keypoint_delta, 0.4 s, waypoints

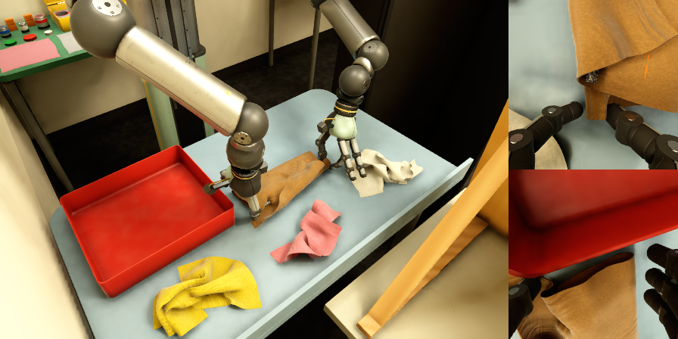R -39 679 585, -6 95 29, -47 -29 84, 95, tips 0 -57 145, 23 55 147, 0 55 147, -23 55 147. L 200 687 720, -20 94 -28, -60 11 79, 18, tips 0 19 145, 23 -102 130, 0 -17 146, -23 -102 130. Base. Camera 714, -1 70 71, 100 2 0

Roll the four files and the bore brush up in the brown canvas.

R499504500499501499496495506t500499500i500500500m500500500r500500500 L515478508492507529525501485t500515500i500499499m500485500r500499499 B500500500
